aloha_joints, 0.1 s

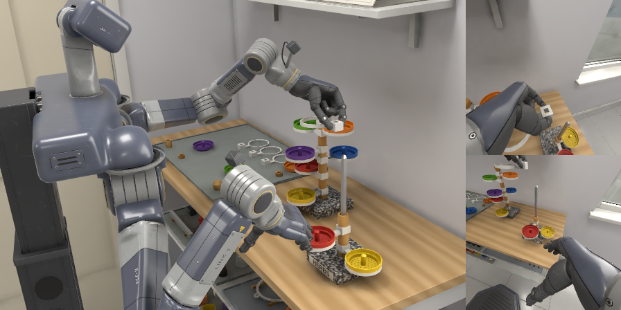R joints 94 54 -48 121 96 -104 22, 322 -291 1072, -13 47 -87, 99 12 -8, 96, tips 15 -12 123, 21 106 124, 4 106 125, -13 107 122, -28 104 102. L joints 11 90 -55 81 55 -81 82, 579 -78 1211, 8 -61 -79, -99 -13 0, 9, tips 16 -30 124, 15 -63 125, 7 -45 63, -10 -43 56, -22 -42 51. Torso joints 586. Base. Camera -12 -1152 1631, 28 89 -37, 94 -32 -7
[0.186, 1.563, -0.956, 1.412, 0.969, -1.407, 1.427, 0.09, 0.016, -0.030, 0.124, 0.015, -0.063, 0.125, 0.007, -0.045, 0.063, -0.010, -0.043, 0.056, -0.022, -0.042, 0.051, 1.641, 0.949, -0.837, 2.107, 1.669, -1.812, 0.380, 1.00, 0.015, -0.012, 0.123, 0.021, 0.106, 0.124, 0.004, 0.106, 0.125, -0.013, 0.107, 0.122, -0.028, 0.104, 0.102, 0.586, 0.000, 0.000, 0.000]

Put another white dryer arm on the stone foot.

[0.111, 1.551, -0.988, 1.395, 0.914, -1.397, 1.483, 0.00, 0.018, -0.047, 0.119, 0.018, -0.046, 0.119, 0.007, -0.045, 0.063, -0.010, -0.043, 0.056, -0.022, -0.042, 0.051, 1.641, 0.949, -0.837, 2.106, 1.669, -1.813, 0.379, 1.00, 0.015, -0.012, 0.123, 0.021, 0.106, 0.124, 0.004, 0.106, 0.125, -0.013, 0.107, 0.122, -0.028, 0.104, 0.102, 0.586, 0.000, 0.000, 0.000]
